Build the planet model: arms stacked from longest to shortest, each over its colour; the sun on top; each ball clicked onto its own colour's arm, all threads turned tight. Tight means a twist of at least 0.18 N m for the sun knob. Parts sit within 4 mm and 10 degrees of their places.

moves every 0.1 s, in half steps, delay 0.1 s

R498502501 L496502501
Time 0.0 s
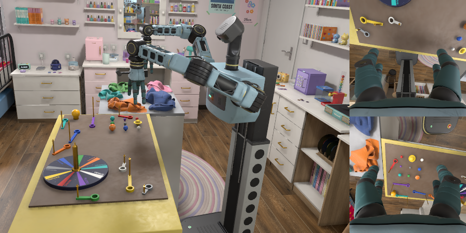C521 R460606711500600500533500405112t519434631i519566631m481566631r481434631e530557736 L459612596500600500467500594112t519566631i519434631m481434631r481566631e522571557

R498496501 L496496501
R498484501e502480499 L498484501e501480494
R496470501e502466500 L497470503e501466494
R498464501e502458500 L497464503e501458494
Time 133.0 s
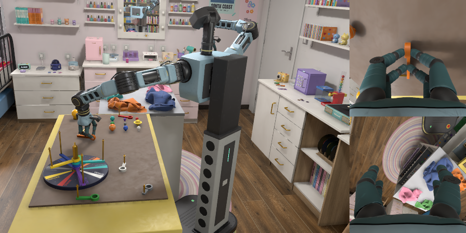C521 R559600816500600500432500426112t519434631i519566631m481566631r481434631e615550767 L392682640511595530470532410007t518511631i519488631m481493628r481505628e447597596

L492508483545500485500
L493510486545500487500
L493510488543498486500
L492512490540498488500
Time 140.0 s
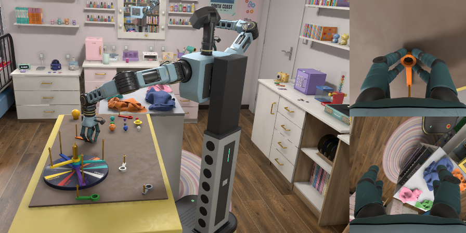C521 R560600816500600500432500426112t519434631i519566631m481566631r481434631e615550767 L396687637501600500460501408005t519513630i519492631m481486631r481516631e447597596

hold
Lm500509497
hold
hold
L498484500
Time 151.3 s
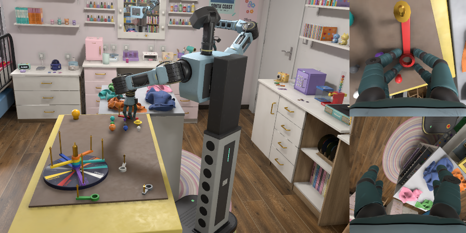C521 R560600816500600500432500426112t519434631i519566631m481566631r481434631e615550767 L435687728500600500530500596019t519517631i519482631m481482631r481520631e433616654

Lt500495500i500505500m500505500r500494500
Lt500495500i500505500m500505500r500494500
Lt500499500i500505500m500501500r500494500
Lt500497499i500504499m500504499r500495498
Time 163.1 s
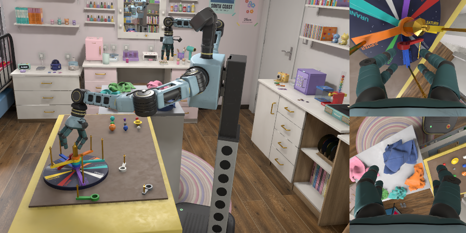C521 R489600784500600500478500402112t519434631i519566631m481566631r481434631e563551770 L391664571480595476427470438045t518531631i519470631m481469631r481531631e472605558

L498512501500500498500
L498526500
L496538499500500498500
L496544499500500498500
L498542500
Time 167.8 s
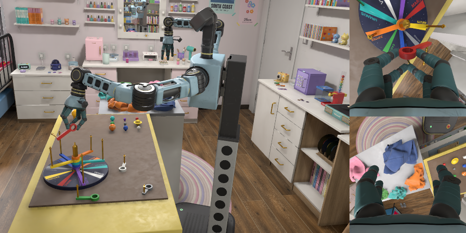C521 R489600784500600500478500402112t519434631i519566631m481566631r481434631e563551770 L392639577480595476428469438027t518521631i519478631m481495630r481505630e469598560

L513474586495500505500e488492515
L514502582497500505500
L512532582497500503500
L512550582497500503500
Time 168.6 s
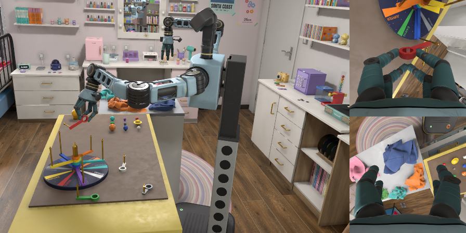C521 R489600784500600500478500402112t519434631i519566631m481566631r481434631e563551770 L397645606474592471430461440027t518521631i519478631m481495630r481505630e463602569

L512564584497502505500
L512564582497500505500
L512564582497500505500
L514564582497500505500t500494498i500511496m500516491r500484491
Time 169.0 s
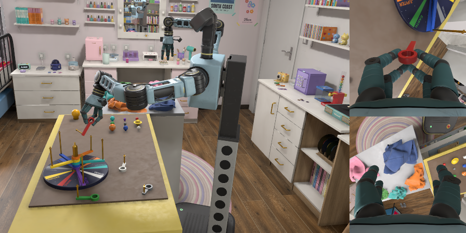C521 R489600784500600500478500402112t519434631i519566631m481566631r481434631e563551770 L399656620471590468431457442005t518512628i519491627m481495630r481505630e460607578

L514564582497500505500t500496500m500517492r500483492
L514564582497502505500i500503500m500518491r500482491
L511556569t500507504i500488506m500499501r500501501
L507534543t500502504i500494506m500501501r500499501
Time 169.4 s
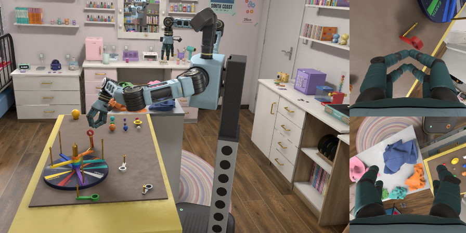C521 R489600784500600500478500402112t519434631i519566631m481566631r481434631e563551770 L402667634468588466432454443000t518509628i519495626m481494631r481505631e457612589

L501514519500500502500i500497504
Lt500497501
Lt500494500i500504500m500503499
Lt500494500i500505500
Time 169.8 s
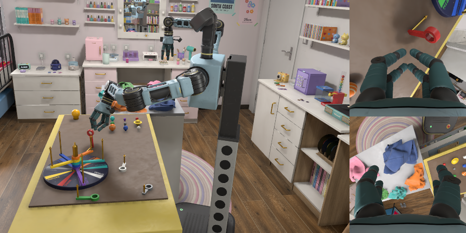C521 R489600784500600500478500402112t519434631i519566631m481566631r481434631e563551770 L403670637467588466433453443004t518510631i519490631m481493632r481507632e457613591

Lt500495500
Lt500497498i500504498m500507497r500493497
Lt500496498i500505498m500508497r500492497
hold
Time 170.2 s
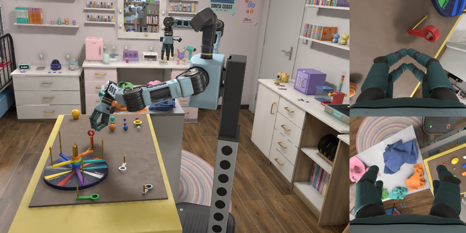C521 R489600784500600500478500402112t519434631i519566631m481566631r481434631e563551770 L403670637467588466433453443000t518506631i519493631m481494632r481506632e457613591

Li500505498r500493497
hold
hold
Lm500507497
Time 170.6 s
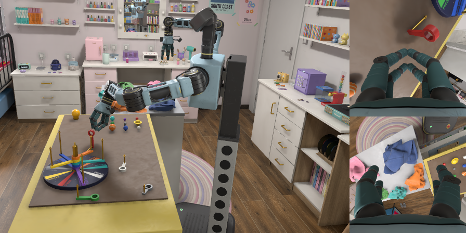C521 R489600784500600500478500402112t519434631i519566631m481566631r481434631e563551770 L403670637467588466433453443000t518506631i519493631m481494632r481506632e457613591

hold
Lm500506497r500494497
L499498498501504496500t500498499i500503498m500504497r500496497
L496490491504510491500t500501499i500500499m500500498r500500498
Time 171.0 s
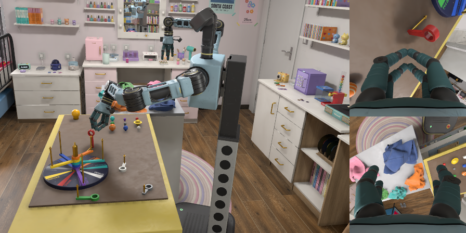C521 R489600784500600500478500402112t519434631i519566631m481566631r481434631e563551770 L403670637467588466432453443000t518506631i519493631m481494632r481506632e457613591

L493480480508518486500t500506500i500495500m500494499r500506499
L490470473511526480500t500504500i500497500m500495500r500505500
L492466467514532477500t500507500i500494500m500492500r500508500
L490464466516534477500t500504500m500495500r500505500
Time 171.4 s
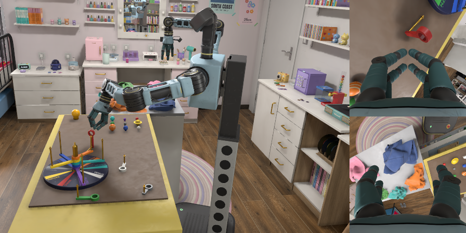C521 R489600784500600500478500402112t519434631i519566631m481566631r481434631e563551770 L402666633472592474422462450004t518510631i519490631m481489631r481511631e458610583

L492468465516534477500t500506500i500494500m500494500r500506500
L492472465518534480500
L492478465520534480500t500505500i500495500m500496500r500504500
L492484467519536482500t500504500i500496500m500497500r500503500
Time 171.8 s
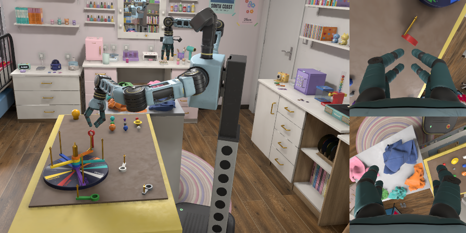C521 R489600784500600500478500402112t519434631i519566631m481566631r481434631e563551770 L401660627480597489409478465016t518517631i519484631m481483631r481517631e461607575

L492492467520536485500t500504500i500495500m500496500r500504500
L492498467520536485500t500503500m500496500r500504500
L492502465522536487500t500504500i500495500m500495500r500505500
L492504467522536487500
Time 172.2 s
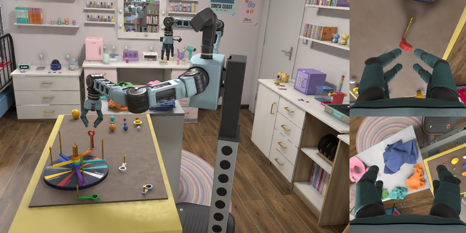C521 R489600784500600500478500402112t519434631i519566631m481566631r481434631e563551770 L400658621490599505402491484026t518521631i519479631m481479631r481521631e464607570

L492506467523536489500t500505500i500495500m500495500r500505500
L494508467523536489500
L494508466525536492500t500505500i500495500m500495500r500505500
L494508467524534494500
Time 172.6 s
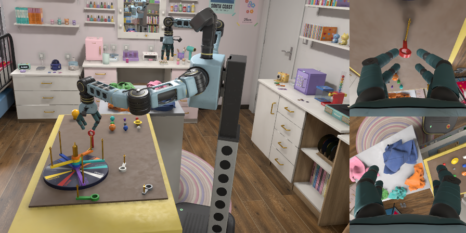C521 R489600784500600500478500402112t519434631i519566631m481566631r481434631e563551770 L400659615500598521400499505036t518526631i519474631m481474631r481526631e465608567

L493506471520528495500t500503500i500497500m500497500r500503500
L495506480515520498500i500498500m500498500r500502500
L497504489509512498500
L497504495504506499500
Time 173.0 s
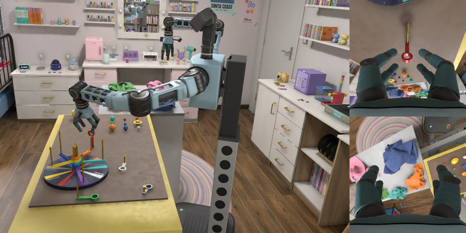C521 R489600784500600500478500402112t519434631i519566631m481566631r481434631e563551770 L399660610507594532402500521042t518530631i519471631m481471631r481529631e466609567

hold
hold
hold
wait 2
L500512508500502500500
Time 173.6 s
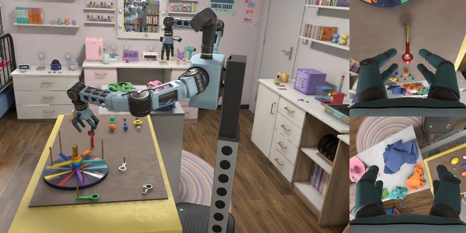C521 R489600784500600500478500402112t519434631i519566631m481566631r481434631e563551770 L399660610508594533403500523043t518530631i519471631m481470631r481530631e466609567

L501524513
L502536517
L501540519500502498500
L502538517
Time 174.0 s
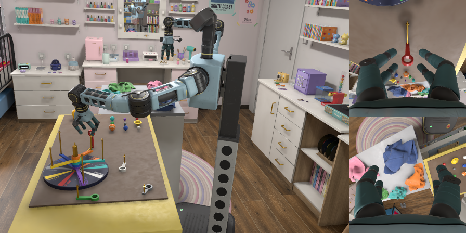C521 R489600784500600500478500402112t519434631i519566631m481566631r481434631e563551770 L399665612508594533403500524043t518530631i519471631m481470631r481530631e466611568

L500534515
L501528511
L501522511
L500514508
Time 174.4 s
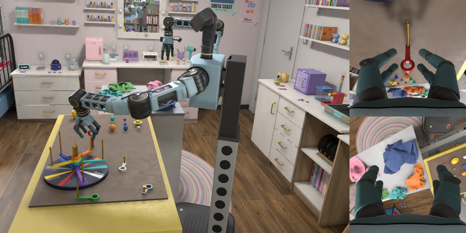C521 R489600784500600500478500402112t519434631i519566631m481566631r481434631e563551770 L400670614509594533403501525043t518530631i519471631m481470631r481530631e465612569

hold
hold
Lt500494500i500505500m500506500r500494500
Lt500488500i500511500m500512500r500488500
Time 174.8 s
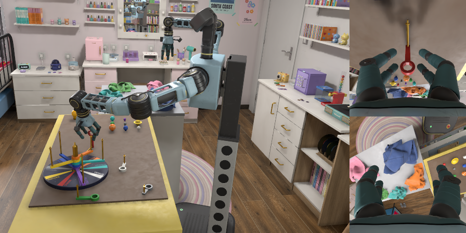C521 R489600784500600500478500402112t519434631i519566631m481566631r481434631e563551770 L400671614509594533403500524041t518529631i519471631m481471631r481529631e465613570

Lt500488500i500512500m500512500r500488500
Lt500495500i500505500m500505500r500495500
Lt500500499i500502499m500505498r500495498
Lt500499498i500504497m500509496r500491496
Lr500490496
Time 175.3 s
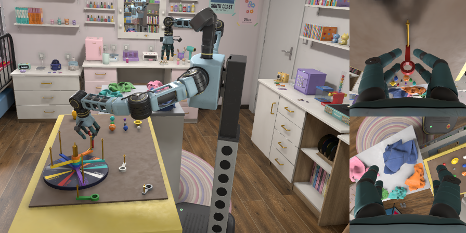C521 R489600784500600500478500402112t519434631i519566631m481566631r481434631e563551770 L400670614509594533403500524022t518519630i519481630m481477631r481523632e465613570

Li500504499m500509497
hold
hold
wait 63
L499500510489500503500
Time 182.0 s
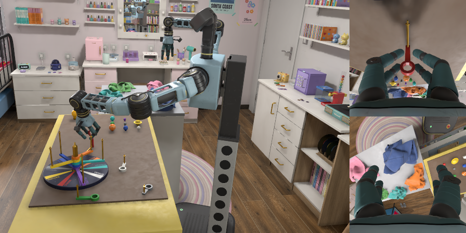C521 R489600784500600500478500402112t519434631i519566631m481566631r481434631e563551770 L400671614509594533403500524016t518517629i519485629m481478631r481522631e465613570

L501498519478500507500
L505496528467500508500
L506496533463500509500
L507496537458500510500
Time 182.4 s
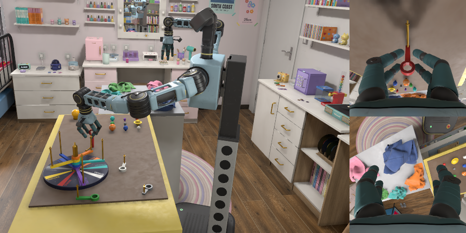C521 R489600784500600500478500402112t519434631i519566631m481566631r481434631e563551770 L401670618504598517403500524016t518517629i519485629m481478631r481522631e464611572

L507498537456500509500
L507502537456500509500
L507504537456500509500
L505506536458500510500
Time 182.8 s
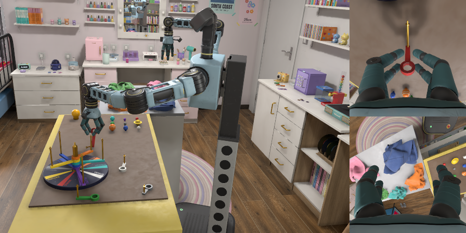C521 R489600784500600500478500402112t519434631i519566631m481566631r481434631e563551770 L402670623498600491403501524016t518517629i519485629m481478631r481522631e460610579

L505508536458500510500
L506512534465500508500
L506518534474500506500
L506526534484500504500
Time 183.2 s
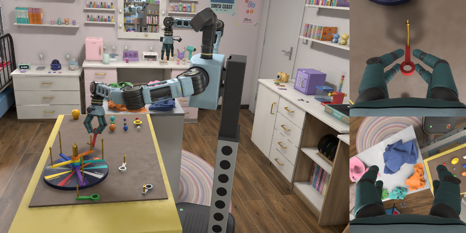C521 R489600784500600500478500402112t519434631i519566631m481566631r481434631e563551770 L403671628493595470403501524016t518517629i519485629m481478631r481522631e457610590

L507534537
L508542535
L506546533
L504548526
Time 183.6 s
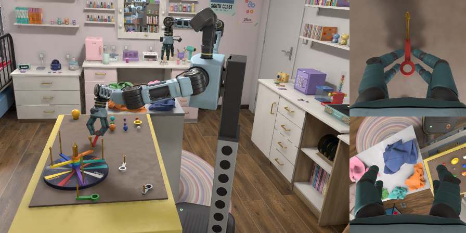C521 R489600784500600500478500402112t519434631i519566631m481566631r481434631e563551770 L405678634492594467403500524016t518517629i519485629m481478631r481522631e456613596

L503546521
L500540515
L500530508
L499518506
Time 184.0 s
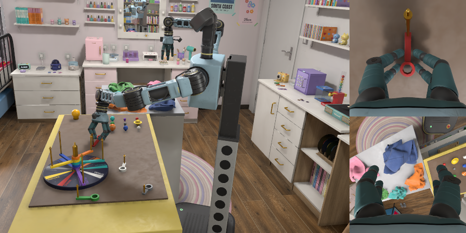C521 R489600784500600500478500402112t519434631i519566631m481566631r481434631e563551770 L405685637492594467403500524016t518517629i519485629m481478631r481521631e457616599

L499510504
Lr500492498
hold
hold
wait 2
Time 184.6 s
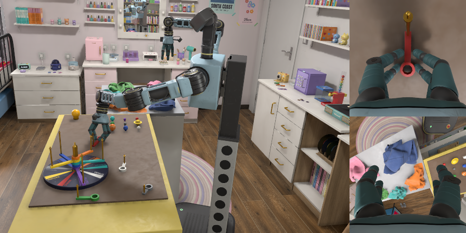C521 R489600784500600500478500402112t519434631i519566631m481566631r481434631e563551770 L405685637492594467403500524016t518517629i519485629m481478631r481522630e457616600

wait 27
L497502503
hold
hold
hold
hold
Lt500501500i500498500m500507498r500493498
Lt500505501i500494501m500502499r500499499
Lt500508502i500489502m500497500r500504500
Lt500508502i500490502m500496501r500505501
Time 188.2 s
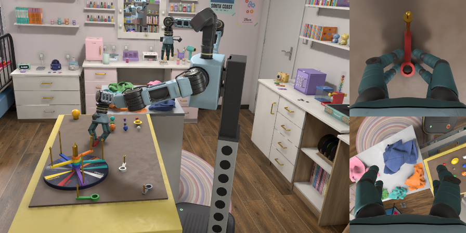C521 R489600784500600500478500402112t519434631i519566631m481566631r481434631e563551770 L405685637492594467403500524022t518520630i519482629m481477631r481523630e457616600

Lm500496501
Lr500504501
hold
Lm500498500
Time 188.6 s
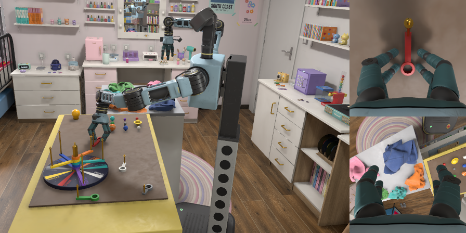C521 R489600784500600500478500402112t519434631i519566631m481566631r481434631e563551770 L405685637492594467403500524036t518526631i519474631m481473631r481527631e457616600

hold
Lr500502500
L500490502
L500472502t500499500i500501500m500502500r500501500
L499450506507500498500r500498500
L500438508516502496500t500497500i500502500m500503500
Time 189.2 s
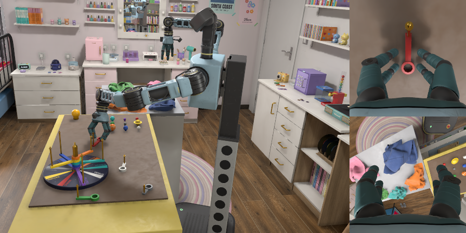C521 R489600784500600500478500402112t519434631i519566631m481566631r481434631e563551770 L405681637492594468403500524035t518526631i519474631m481474631r481528631e457614598

L501446513529502493500t500497499i500504499m500504499r500496499
L502466517540500490500t500499500i500501500m500502500r500499500
L502488517542500490500t500498499i500503499m500504499r500496499
L500504515535500491500t500499500i500500501m500501500r500499500
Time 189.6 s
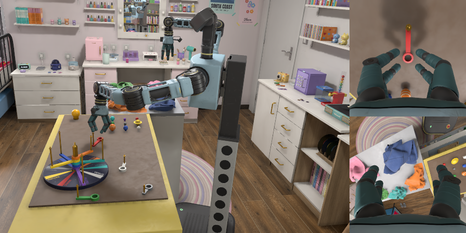C521 R489600784500600500478500402112t519434631i519566631m481566631r481434631e563551770 L406673640497599488403500525031t518523631i519477631m481477631r481525631e457612590

L499510510524500494500t500498500i500503500m500503500r500497500
L500510508516500496500t500495499i500507498m500507498r500493498
Lt500500501i500500501m500499500r500499500
Li500498501
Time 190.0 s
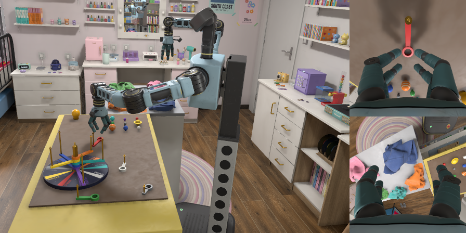C521 R489600784500600500478500402112t519434631i519566631m481566631r481434631e563551770 L407674641500600500403500525023t518520630i519481630m481481630r481520630e458614587

Lt500503501m500496501
Li500498500
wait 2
L497518503
L497534505498498500500
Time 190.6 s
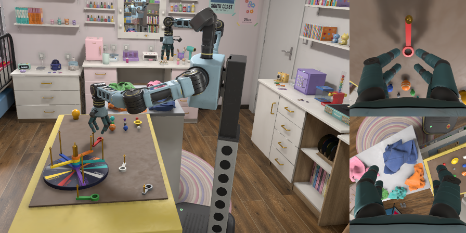C521 R489600784500600500478500402112t519434631i519566631m481566631r481434631e563551770 L407675641500600500403500525029t518523631i519477631m481477631r481522631e458614587

L497552505
L497558505
L497554503
L500542502
